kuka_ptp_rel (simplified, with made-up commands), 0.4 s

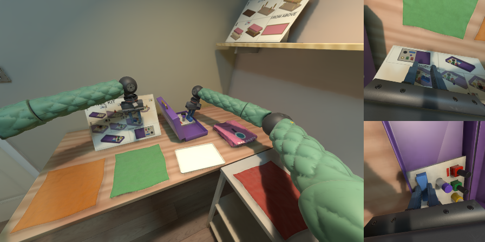R joints 79 34 -76 72 90 -86 19, 963 -202 46, -2 24 -97, -28 93 24, 16. L joints 90 41 -84 101 90 -96 70, 796 163 152, 0 0 -100, -18 98 0, 32. Torso joints 542. Base. Camera 153 -14 541, 83 -13 -54, -15 -99 0

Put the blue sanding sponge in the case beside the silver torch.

R: PTP_REL {A1 1.88, A2 -1.61, A3 -3.03, A4 -0.24, A5 -4.35, A6 -2.69, A7 2.01}
R: GRIP(15.1)
L: PTP_REL {A1 0.02, A2 0.04, A3 0.02, A4 0.10, A5 0.01, A6 -0.01, A7 0.06}
